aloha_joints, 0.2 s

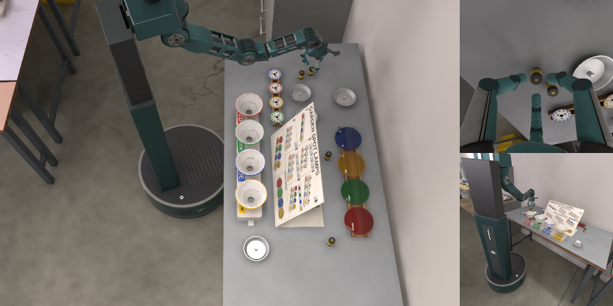R joints 7 47 55 15 -65 156, 682 -52 71, 0 0 -100, -97 -25 0, 40, tips 0 -28 152, 24 14 152, -25 14 152. Torso joints 652. Base. Camera -110 -1200 1741, 14 45 -88, 94 -35 -3
[0.130, 0.828, 0.953, 0.270, -1.135, 2.723, 0.27, 0.000, -0.028, 0.152, 0.024, 0.014, 0.152, -0.025, 0.014, 0.152, 0.652, 0.000, 0.000, 0.000]

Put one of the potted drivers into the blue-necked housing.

[0.126, 0.813, 0.907, 0.276, -1.075, 2.708, 0.27, 0.000, -0.028, 0.152, 0.025, 0.014, 0.152, -0.025, 0.014, 0.152, 0.652, 0.000, 0.000, 0.000]
